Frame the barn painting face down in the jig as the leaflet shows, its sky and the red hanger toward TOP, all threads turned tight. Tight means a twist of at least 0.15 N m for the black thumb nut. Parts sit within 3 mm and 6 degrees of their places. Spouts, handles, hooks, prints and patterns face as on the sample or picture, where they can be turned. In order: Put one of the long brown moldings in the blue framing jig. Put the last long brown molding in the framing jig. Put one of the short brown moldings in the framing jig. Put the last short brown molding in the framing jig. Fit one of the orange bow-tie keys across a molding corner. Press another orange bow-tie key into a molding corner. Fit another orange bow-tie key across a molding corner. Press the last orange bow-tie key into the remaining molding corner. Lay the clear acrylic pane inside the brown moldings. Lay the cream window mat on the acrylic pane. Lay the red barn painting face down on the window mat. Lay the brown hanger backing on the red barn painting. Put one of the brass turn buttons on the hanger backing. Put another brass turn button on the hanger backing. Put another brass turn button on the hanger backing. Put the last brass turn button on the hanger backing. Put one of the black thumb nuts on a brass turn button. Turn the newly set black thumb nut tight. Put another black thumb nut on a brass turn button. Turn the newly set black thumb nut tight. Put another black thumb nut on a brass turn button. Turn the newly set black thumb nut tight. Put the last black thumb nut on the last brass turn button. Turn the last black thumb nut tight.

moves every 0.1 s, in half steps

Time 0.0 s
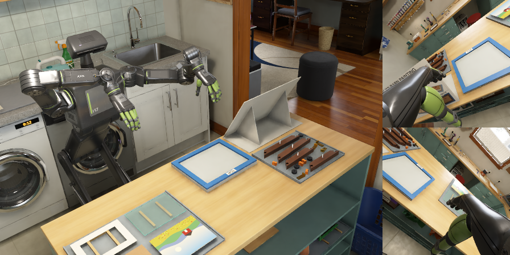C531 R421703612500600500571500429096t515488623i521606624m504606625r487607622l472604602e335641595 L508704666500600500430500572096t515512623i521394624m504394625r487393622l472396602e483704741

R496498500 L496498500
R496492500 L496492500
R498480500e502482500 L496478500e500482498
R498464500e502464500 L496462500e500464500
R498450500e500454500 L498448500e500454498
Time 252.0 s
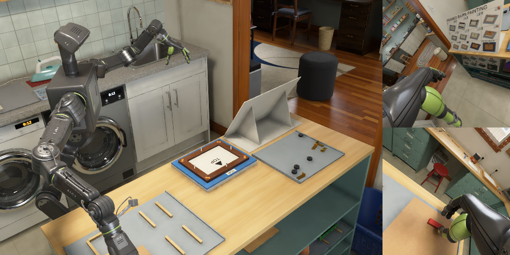C531 R438746452500600500563500422025t515527625i524567626m506567626r490540566l479539560e364680516 L474684741500600500400500495096t515512623i521394624m504394625r487393622l472396602e401684772

hold
R498496504
R498496506
R496496506
hold
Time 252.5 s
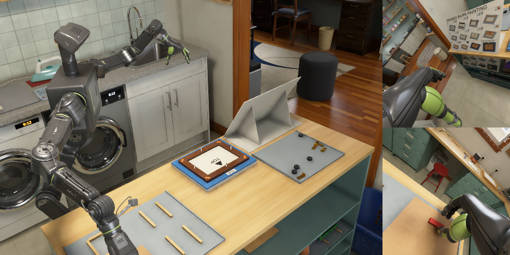C531 R438746452500600500563500422025t515527625i524567626m506567626r490540566l479539560e363681516 L474684741500600500400500495096t515512623i521394624m504394625r487393622l472396602e401684772

hold
hold
R500510502
R502522504
R500528502
R500528502
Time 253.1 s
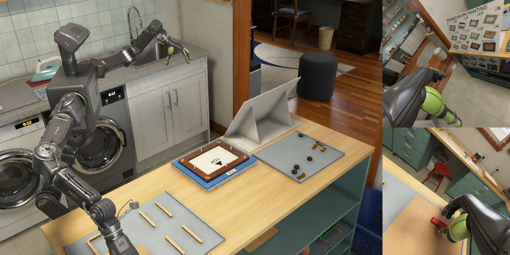C531 R438750453500600500563500422025t515527625i524567626m506567626r490540566l479539560e365680516 L474684741500600500400500495096t515512623i521394624m504394625r487393622l472396602e401684772

R498524502
R498518502
hold
R498500502
hold
hold
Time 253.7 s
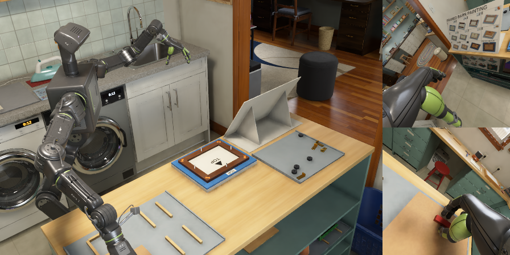C531 R438755452500600500563500422025t515527625i524567626m506567626r490540566l479539560e368680516 L474684741500600500400500495096t515512623i521394624m504394625r487393622l472396602e401684772

hold
hold
R500496504
hold
hold
R498496502
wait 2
Rt500506500i500494500m500494500
hold
Rt500506500i500493500m500494500
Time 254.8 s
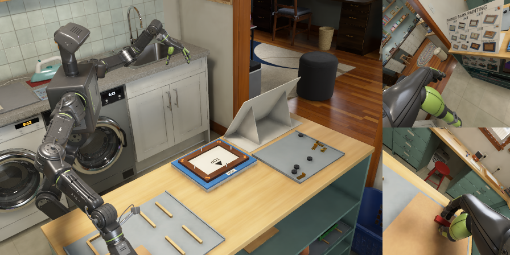C531 R439755453500600500563500422019t515529625i524564626m506564626r490540566l479539560e368680516 L474684741500600500400500495096t515512623i521394624m504394625r487393622l472396602e401684772

Rt500505500i500493500m500494500
Rt500505500i500493500m500494500
Rt500502499i500497499m500499499
Rt501513496i499494497m500495497r500501499l500500499
Rt502524491i498490495m500491495r500500497l500500497
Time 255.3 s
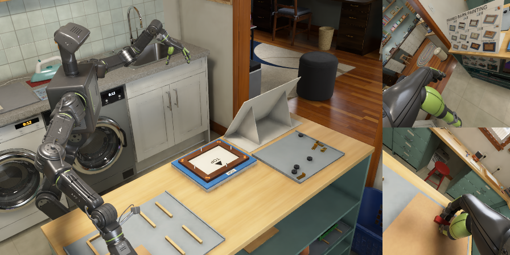C531 R439755453500600500563500422010t515533625i524558626m506558625r490540566l479539560e368680516 L474684741500600500400500495096t515512623i521394624m504394625r487393622l472396602e401684772

Rt503530487i497485494m499487493l501500497
Rr500500497
R498482502m499486493r500500497l501501498
R498460502t504528488i496485494l501501498
R502434510r500500497l500500498
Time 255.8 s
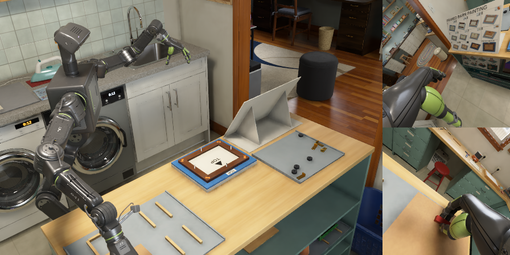C531 R439752453500600500563500422008t515535624i524557626m507558625r490540561l479540555e366680516 L474684741500600500400500495096t515512623i521394624m504394625r487393622l472396602e401684772

R504408518l500500498
R517410542m498487494r500501497l500500498
R536440577
R551468601502502502500r500501498l500501498
R555480609
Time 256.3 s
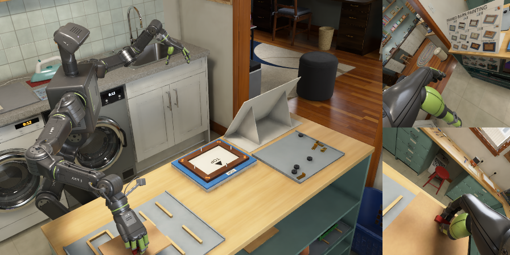C531 R446735467500600500562500422008t515534624i523558626m505558625r490541558l479540553e360680517 L474684741500600500400500495096t515512623i521394624m504394625r487393622l472396602e401684772

R557486609
R557488611r500501499l500501499
R553488609
R553488609
R555490611r499501499
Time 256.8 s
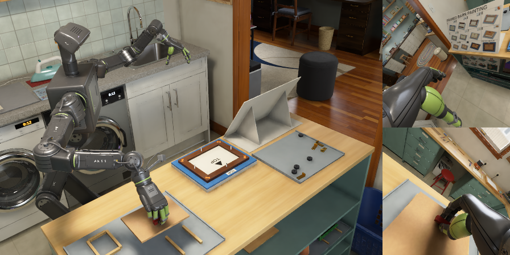C531 R461732496500600500562500422008t515534624i523558626m505557625r490542556l478542551e368677516 L474684741500600500400500495096t515512623i521394624m504394625r487393622l472396602e401684772

R555492611500500500500
R555492609
R553494609
R553494609
R555496609e587482528
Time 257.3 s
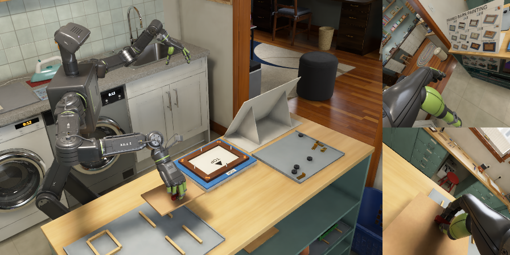C531 R474731522500600500562500421008t515534624i523558626m505557625r490542556l478542551e387674519 L474684741500600500400500495096t515512623i521394624m504394625r487393622l472396602e401684772

R555498609e589478534
R555498609e591482542
R553500609e591488550
R553502609e590488558
R553504609t503529487m500488494r500501500
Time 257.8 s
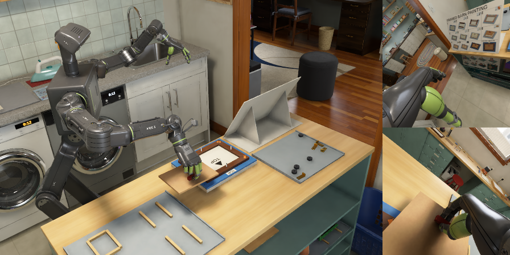C531 R489732551500600500562500422008t515534624i523558626m505557625r490542556l478542551e412670531 L474684741500600500400500495096t515512623i521394624m504394625r487393622l472396602e401684772

R555504609
R553504607500500498500
R553508607
R553508607e571504596
R553510607
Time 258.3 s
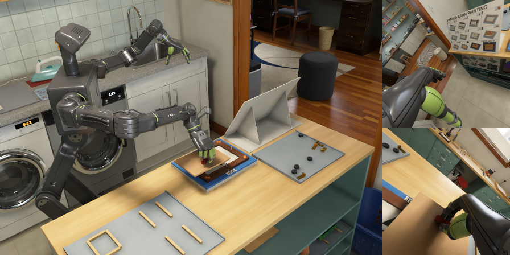C531 R506735583500600500562500421008t515535624i523558626m505558625r490543556l478542551e432671553 L474684741500600500400500495096t515512623i521394624m504394625r487393622l472396602e401684772

R551512605
R549518601
R536526575
R519534540
R504530508
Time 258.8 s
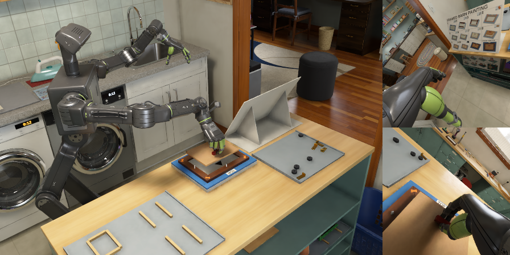C531 R517742606500600500562500421008t515535624i523558626m505558625r490543556l478542551e443677576 L474684742500600500400500495096t515512623i521394624m504394625r487393622l472396602e401684772

R498514496
hold
hold
hold
Rt502528488
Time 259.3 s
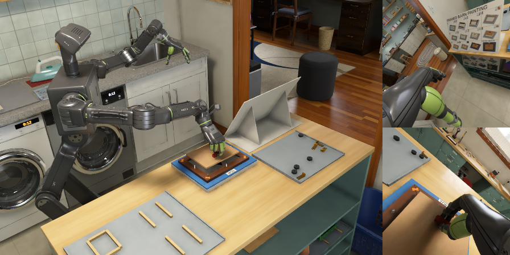C531 R517744606500600500562500421008t515535624i523558626m505558625r490543556l478542551e443678577 L474684741500600500400500495096t515512623i521394624m504394625r487393622l472396602e401684772

hold
R498498494
hold
hold
hold
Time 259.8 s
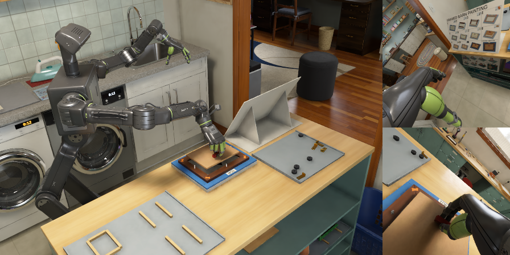C531 R517744605500600500562500421008t514535624i523558626m505558625r490543556l478542551e443678577 L474684741500600500400500495096t515512623i521394624m504394625r487393622l472396602e401684772

R500504496504500504500
R502512494508498506500
R500518496506498506500
R498516496502500506500e502508514
R498514500e502508516
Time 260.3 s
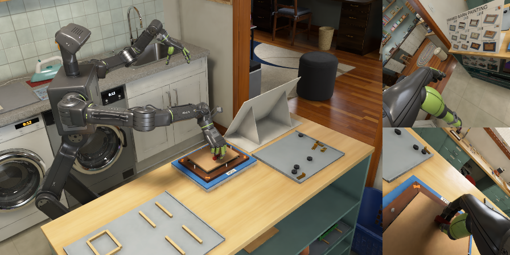C531 R517748605495600504562506422008t514535624i523558626m505558625r490543556l478542551e443680577 L474684741500600500400500495096t515512623i521394624m504394625r487393622l472396602e401684772

R500512498e500508510
R502510498e500510510
R506502496500500498500e502504512
R502500498500500496500
R496504498500500494500
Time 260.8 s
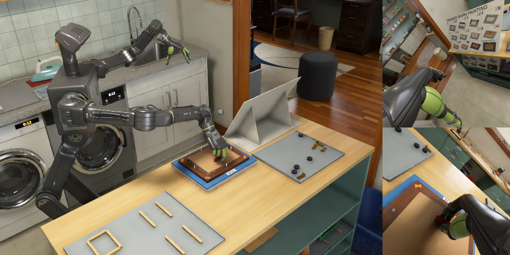C531 R519750605496600504562505422008t514535624i523558626m505558625r490543556l478542551e443681579 L474684741500600500400500495096t515512623i521394624m504394625r487393622l472396602e401684772

R494508496498500494500
R494508498498500494500
R494506498
R496506498
hold
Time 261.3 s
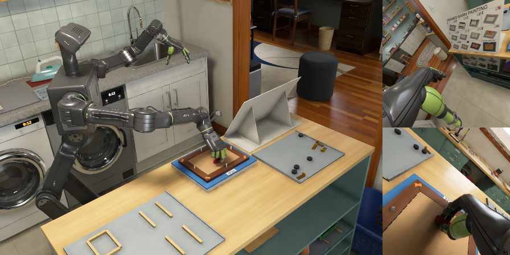C531 R518752605500600502563502422008t514535624i523558626m505558625r490543556l478542551e443682578 L474684741500600500400500495096t515512623i521394624m504394625r487393622l472396602e401684772

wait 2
Rt502522491i499488495m500491496
R496502498t500508498i500496499m500497499
Rt500499500i500501500m500501500
Rt500497500i499503500m500503500
Rt500496500i500505500m500505500
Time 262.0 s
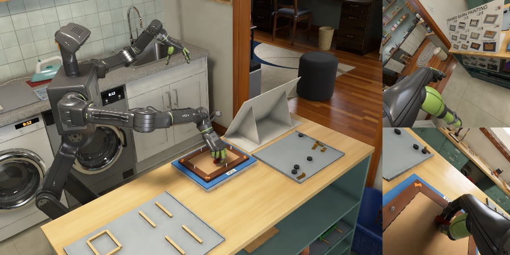C531 R518753605500600502562502422012t514532625i523559626m505559625r490543556l478542551e443682578 L474684741500600500400500495096t515512623i521394624m504394625r487393622l472396602e401684772

Rt500493500i500509500m500509500r500498503l501498502
Rt500495500i500510500m501506500r500499503l500499503
Rt501496500i500509500r500498507l501498506
Ri500506499r500500504
Rt501500500r500500504l500500502
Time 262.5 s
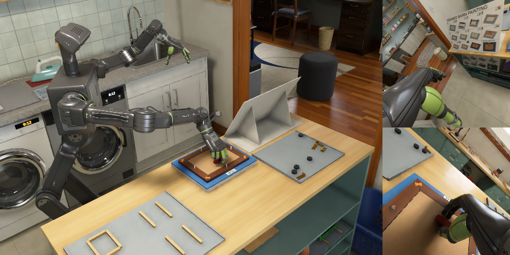C531 R518753605500600502563502422027t515526625i523570625m506566625r490541562l479539557e443682578 L474684741500600500400500495096t515512623i521394624m504394625r487393622l472396602e401684772

R498496498t500501500i501500500r500500502l500500502
R498484498t500503499i500502500r500499503l500500503
R498468498t501509498i500498500m500497499r500499501l501500501
R498450498t501515496i499495499m500493498r500500498l501500498
R496442498t500498501i500497501m500501501r500500501l501500501
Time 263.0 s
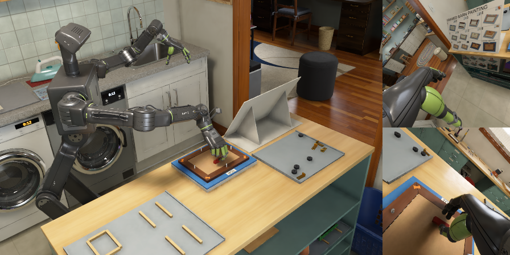C531 R518747605500600502563502422017t516534623i523569624m506563624r490540564l479540558e442680576 L474684741500600500400500495096t515512623i521394624m504394625r487393622l472396602e401684772

R498448498i500498501m500503501
R498464498l500500502
R498482498
hold
Rt500499500
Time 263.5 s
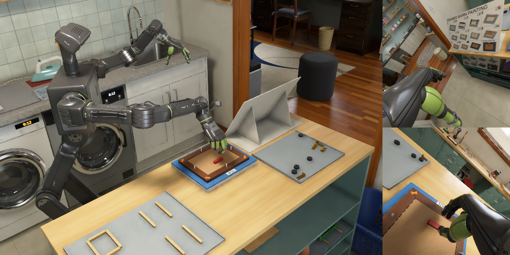C531 R518740605500600502563502422025t515527625i523567625m506566625r490540566l479539560e442676575 L474684741500600500400500495096t515512623i521394624m504394625r487393622l472396602e401684772

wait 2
Rt500495501i500505502m500497498
Rt499484502i498518503m499484486
Rt500471500i495529500m499477467
Rt500468498i494529497m500484462
Rt500476497i494520496m501495467
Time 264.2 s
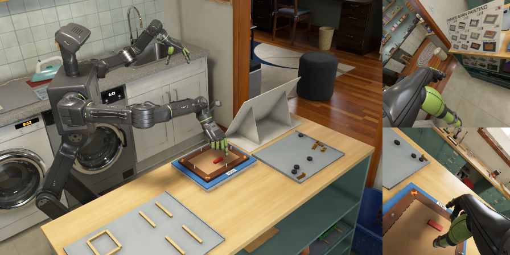C531 R518740605500600502563502422062t515495625i518600626m506544587r490540566l479539560e442676575 L474684741500600500400500495096t515512623i521394624m504394625r487393622l472396602e401684772

Rt500488497
Rm500499492
Rm500499497
hold
hold
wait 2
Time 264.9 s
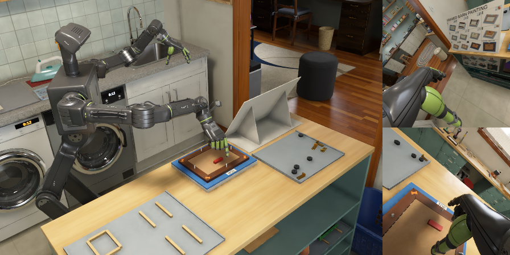C531 R518740605500600502563502422071t515488623i515605624m506543574r490540566l479539560e442676575 L474684741500600500400500495096t515512623i521394624m504394625r487393622l472396602e401684772

R487492478500498500500t500504501i499496501
R475486457500494500500t500518502i499483502e483484448
R464478427500488500500e468478417
R454476407500484500500t500513500i500488500e455476401
R447478395500484500500t500511500i500491500
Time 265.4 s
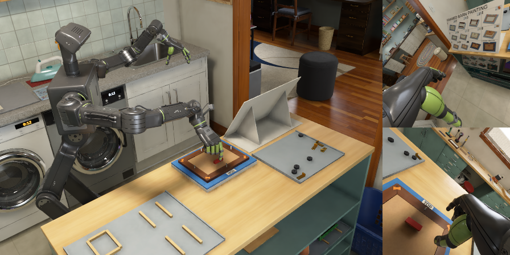C531 R510735588500600502570501428044t515506624i515587626m506543574r490540566l479539560e436672559 L474684741500600500400500495096t515512623i521394624m504394625r487393622l472396602e401684772

R447474397500482500500t500513500i500490500
R445478395500482502500t500513500i500489500
R445480395500482502500t500510500i500489500
R445484395500482500500t500508500i500487500e414496422
R447486395500482500500t500509500i500488500
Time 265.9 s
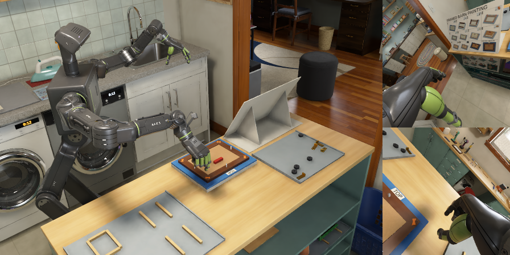C531 R496730560500600501581501441018t515523625i515570626m506543574r490540566l479539560e414670533 L474684741500600500400500495096t515512623i521394624m504394625r487393622l472396602e401684772

R445490395500482500500t500509500i500493500
R445494395500482500500t500504500i500496500
R445498395500482500500i501496499
R445500395498484500500t500501500i500498500
R445504395498484500500
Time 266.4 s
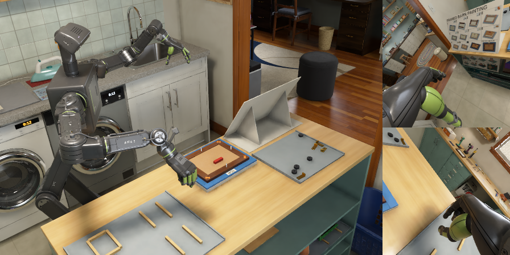C531 R482730532500600501589500455009t515529625i515563626m506543574r490540566l479539560e389674520 L474684741500600500400500495096t515512623i521394624m504394625r487393622l472396602e401684772

R447504397500482500500i500501500
R447506401500482500500
R450506409498484500500
R460506429498486500500
R475504451498490500500
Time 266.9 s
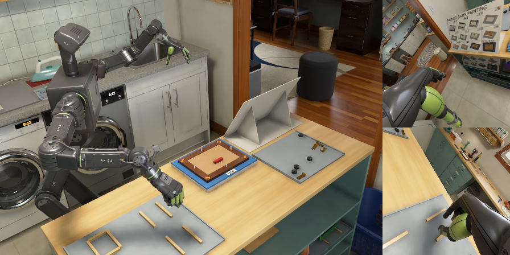C531 R470732509500600500595500468009t515530625i516563625m506543574r490540566l479539560e371677516 L474684741500600500400500495096t515512623i521394624m504394625r487393622l472396602e401684772

R487500476
hold
hold
hold
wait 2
R498496504
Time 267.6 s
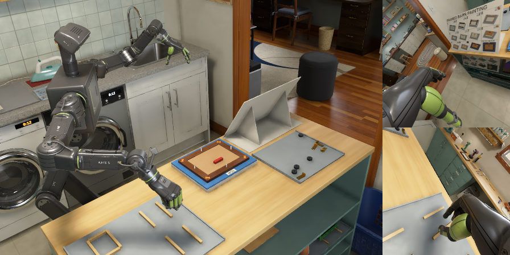C531 R469732507500600500595500469009t515530625i516563625m506543574r490540566l479539560e370677516 L474684741500600500400500495096t515512623i521394624m504394625r487393622l472396602e401684772

hold
R498496504
hold
hold
hold
B502500500
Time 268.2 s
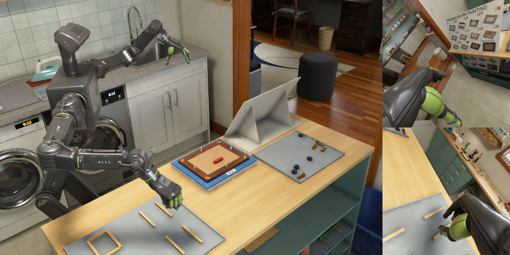C531 R469732507500600500595500469009t515530625i516563625m506543574r490540566l479539560e370677516 L474684741500600500400500495096t515512623i521394624m504394625r487393622l472396602e401684772

B506502502
B512505504
B518508506
R502498506500500500500 B525510507
B531512509
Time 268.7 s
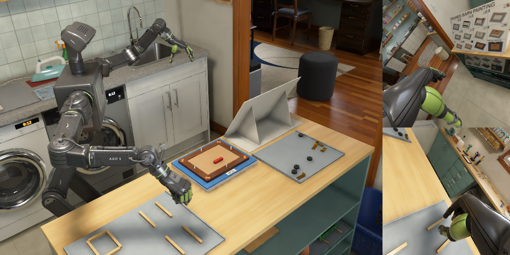C531 R480732513500600500596500471009t515530625i516563625m506543574r490540566l479539560e379677520 L481684747500600500400500493096t515512623i521394624m504394625r487393622l472396602e406684776

B537515511
B542517513
B546519515
B550521516
B553522517
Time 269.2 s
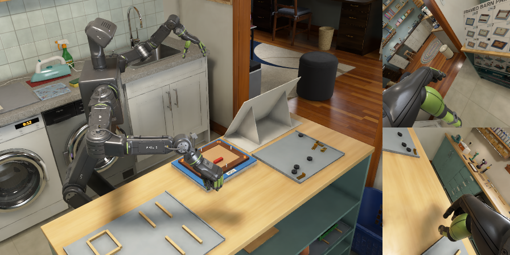C531 R511732532500600500597500476009t515530625i516563625m506543574r490540566l479539560e408677533 L499684766500600500401500488096t515512623i521394624m504394625r487393622l472396602e422684790

B556523517
B559524518
B561525519
B561525519
B561526519
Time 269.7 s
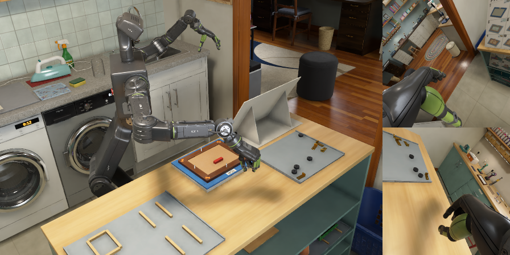C531 R550732559500600500598500483009t515530625i516563625m506543574r490540566l479539560e446677552 L522684791500600500402500481096t515512623i521394624m504394625r487393622l472396602e443684809

B561526519
B560525519
B558524518
B555523517
B552521516
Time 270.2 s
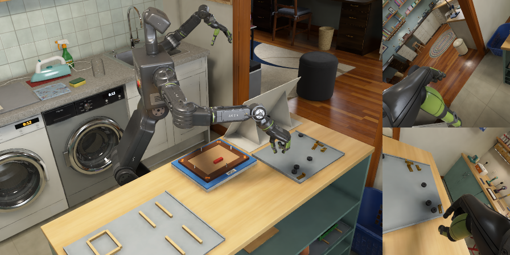C531 R586732588500600500599500489009t515530625i516563625m506543574r490540566l479539560e483677574 L542684818500600500403500474096t515512623i521394624m504394625r487393622l472396602e462684831

B549520516
B545518514
B540516513
B535514511
B529512509
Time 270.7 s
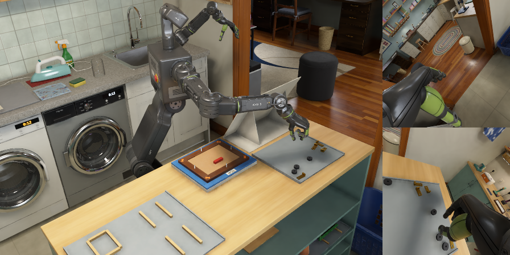C531 R609732608500600500600500494009t515530625i516563625m506543574r490540566l479539560e509677592 L554684836500600500405499470096t515512623i521394624m504394625r487393622l472396602e475684847

B523510507
B517507505
B510504503
hold
hold
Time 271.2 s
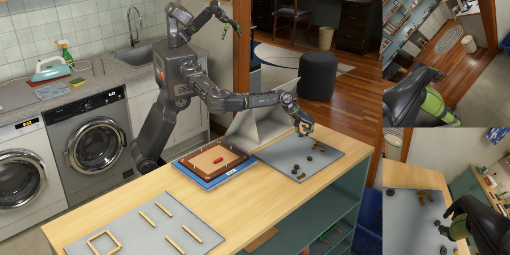C531 R617732616500600500600500495009t515530625i516563625m506543574r490540566l479539560e518677598 L559684843500600500405500468096t515512623i521394624m504394625r487393622l472396602e479684853

hold
hold
hold
hold
hold
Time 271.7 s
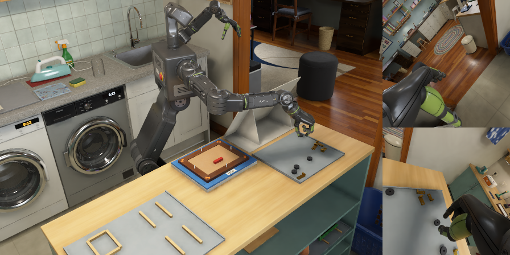C531 R617732616500600500600500495009t515530625i516563625m506543574r490540566l479539560e518677598 L559684843500600500405500468096t515512623i521394624m504394625r487393622l472396602e480684853

hold
R496496500
hold
R498498498500498500500
R493498478500490500500
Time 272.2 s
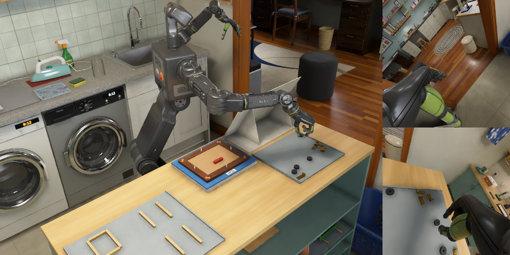C531 R617732615500600500600500497009t515530625i516563625m506543574r490540566l479539560e518677598 L559684843500600500405500468096t515512623i521394624m504394625r487393622l472396602e480684853

R489500454500478500500
R482504426500466500500
R480508409500458500500
R479514403500454500500
R482522406500452500500
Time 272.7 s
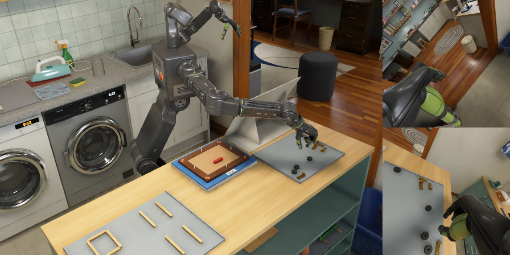C531 R612735594499600500595501531009t515530625i516563625m506543574r490540566l479539560e517677598 L558684843500600500405500468096t515512623i521394624m504394625r487393622l472396602e480684853

R484532416500456498500
R486554432500466498500
R489564452498476498500
R495556474498488496500
R498540492
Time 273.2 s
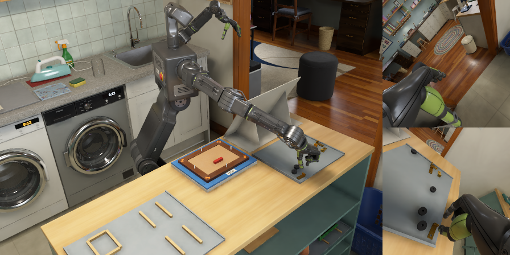C531 R610750580500600501586500552009t515530625i516563625m506543574r490540566l479539560e532680605 L559684843500600500405500468096t515512623i521394624m504394625r487393622l472396602e480684853

R496520500
R496504500498500500500
R498496502
hold
hold
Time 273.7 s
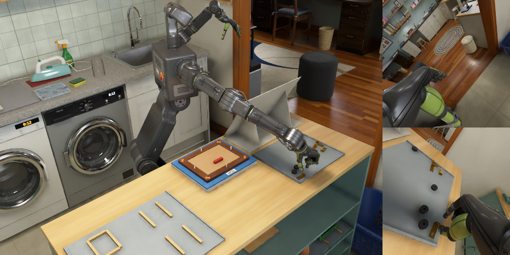C531 R610752580500600500586500552009t515530625i516563625m506543574r490540566l479539560e533681605 L559684843500600500405500468096t515512623i521394624m504394625r487393622l472396602e480684853

hold
R496514502
R496530502500498500500
R498532502
R498526502
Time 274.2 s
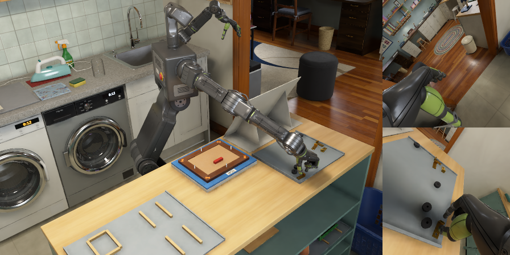C531 R610758580500600500585500552009t515530625i516563625m506543574r490540566l479539560e536684608 L559684843500600500405500468096t515512623i521394624m504394625r487393622l472396602e480684853

R496514502
hold
hold
hold
Rt500506500i500495500
hold
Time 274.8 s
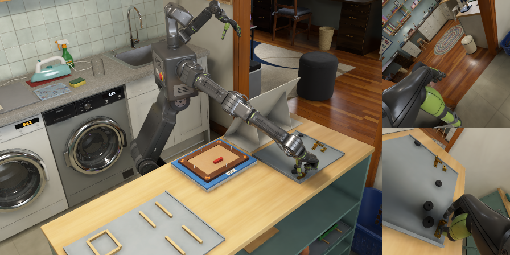C531 R610760580500600500585500552007t515531625i516562626m506543574r490540566l479539560e536686608 L559684843500600500405500468096t515512623i521394624m504394625r487393622l472396602e480684853

Rt500506500i500495500
Rt500506500i500495500
Rt500506500i501495500
Rt500506500i501494500
Rt501505498i501495498
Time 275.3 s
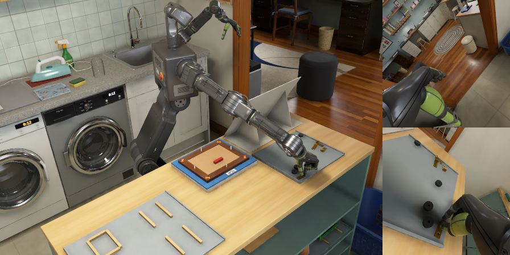C531 R610760580500600500585500552000t515538625i516556627m506543574r490540566l479539560e536686608 L559684843500600500405500468096t515512623i521394624m504394625r487393622l472396602e480684853

Rt501512495i502488495m500500497r500500498l500500498
Rt502519491i503481491r500500497
Rt502521491i503480491m500500497l501500497
R498492502m500500497r500500497
R496474502t503520492i503480491m500500497r500500497l501501497
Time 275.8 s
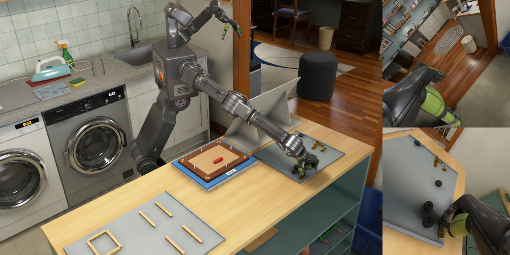C531 R610760580500600500585500552000t514540624i519555626m506544571r490540563l479539557e536686608 L559684843500600500405500468096t515512623i521394624m504394625r487393622l472396602e480684853

R496452500m500500497
R492422500500498500500t509517493m500500497r500500497l500500498
R482402506502492500500t511518493m500500497l500500498
R450414513502476498500
R418440518500458500500t512519493m500500497r500501497l500501498
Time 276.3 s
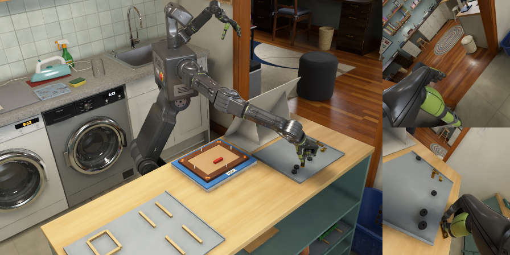C531 R608742581500600500583500556000t510541623i517554625m506544566r490540559l479540554e525677601 L559684843500600500405500468096t515512623i521394624m504394625r487393622l472396602e480684853

R401462521500448500500
R395476525502444500500
R395484525502442500500i502482492m500501499r500501499l500501499e440488484 Le502500500
R395488525502442502500
R395490525502442502500
